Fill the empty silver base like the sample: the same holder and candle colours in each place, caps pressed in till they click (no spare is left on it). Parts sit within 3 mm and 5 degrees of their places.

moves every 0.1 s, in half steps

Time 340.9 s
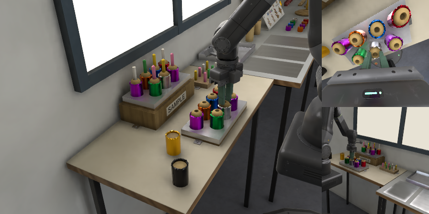C530 R547633476500600500579500562023e582495445

hold
R501494502
R499466509500496500504
R496440537500492500500
R492432568500490500500
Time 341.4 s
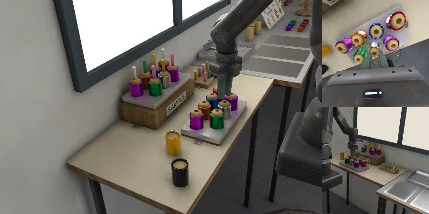C530 R546626479500600500577500564022e588493444

R489456593500488500500
R485486607502488499500
R484508612502488499500
R484516612502488499500
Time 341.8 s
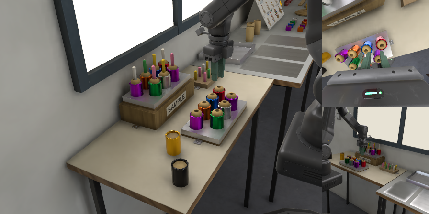C530 R544621501500600500571501571027e585495453

R484518612500488500500
R484520612500488500500
R484520612502488499500
R484518612502488499500
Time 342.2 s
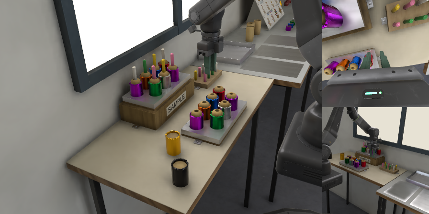C530 R540626526500600499564501577027e576503469

R486518609502488499500
R486518609503490501500
R486518609503490501500
R486518605500488500500
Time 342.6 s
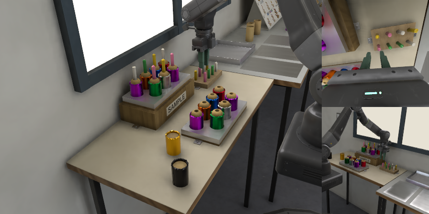C530 R537630550500600500558500582027e570513485

R488514585500490500500
R490510563503494501500
R496504531503496501500
hold
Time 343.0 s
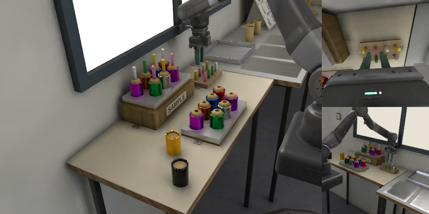C530 R536633564500600499553501585027e568522495

R499496498
hold
R499502498
R501520496
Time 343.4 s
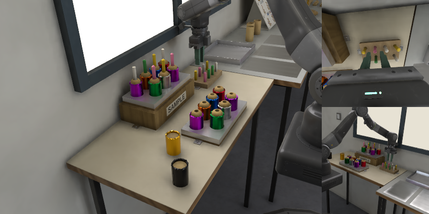C530 R535633565500600500553500585027e568522495

R501540496
R501546496
R501540497
R501522497
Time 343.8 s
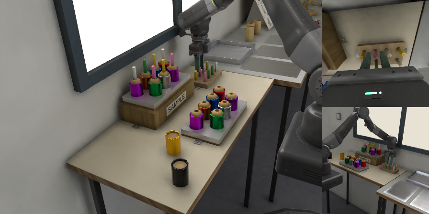C530 R535641564500600500553500585027e565526497

hold
hold
R501496497500500500480
hold
R499498498
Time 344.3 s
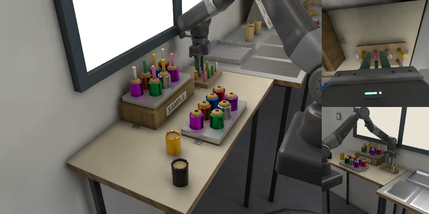C530 R535642564500600500553500585026e565526498

hold
hold
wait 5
R501498496
hold
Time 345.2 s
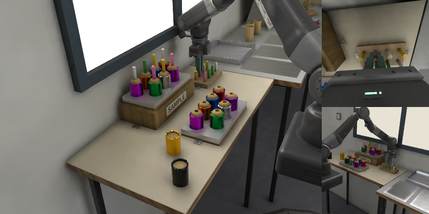C530 R535642564500600500553500585011e565526498

hold
R501498497
hold
R501494497
R501474497
R501448496
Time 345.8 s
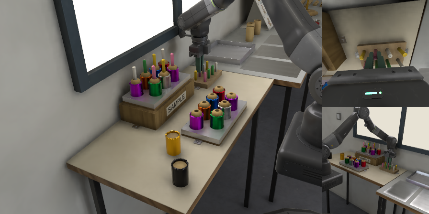C530 R535640564500600500553500585011e566525497

R502426480
R502416459
R504428433
R504448409
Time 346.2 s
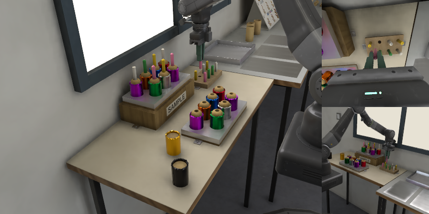C530 R536625556500600500553500585011e571514487

R504470397
R504482392
R504492392
R504494392
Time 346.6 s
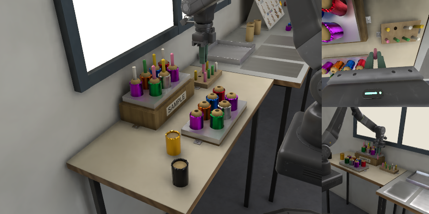C530 R536620534500600500553500585011e575504472

R506496392
R506496392
R504494392
R504494392
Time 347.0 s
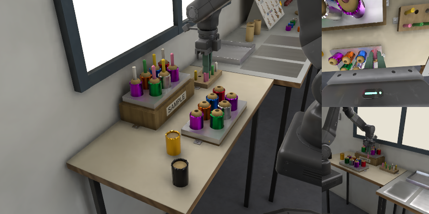C530 R537620510500600500553500585011e580498458

R506496392
R507496394
R505496394
R504496392
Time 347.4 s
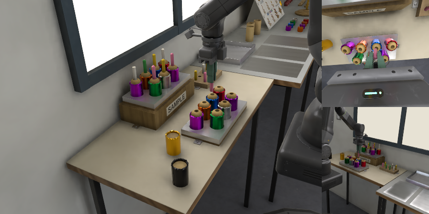C530 R538619487500600500553500585011e587494446

R505494394
R504494399
R504496416
R502498440
